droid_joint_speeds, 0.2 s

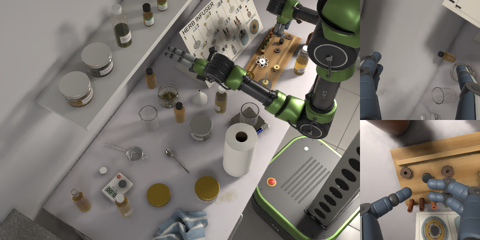R joints -12 8 75 -41 -90 -89, 487 -210 69, -11 -4 -99, -20 98 -2, 24, tips 0 -21 129, 12 20 130, -12 20 130. L joints 22 -10 122 21 -84 4, 550 334 305, 92 14 -36, -27 -43 -86, 126, tips 0 75 145, 12 -74 147, -12 -74 147. Torso joints 751. Base. Camera -200 951 1588, 39 -30 -87, -68 -74 -5

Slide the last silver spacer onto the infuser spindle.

[-0.05, 0.00, 0.00, 0.01, 0.04, -0.10, 0.86, 0.000, 0.014, -0.007, 0.000, -0.006, -0.002, 0.000, -0.005, -0.007, 0.00, 0.00, 0.00, 0.00, 0.00, 0.00, 0.00, 0.000, 0.000, 0.000, 0.000, 0.000, 0.000, 0.000, 0.000, 0.000, 0.000, 0.000, 0.000, 0.00]
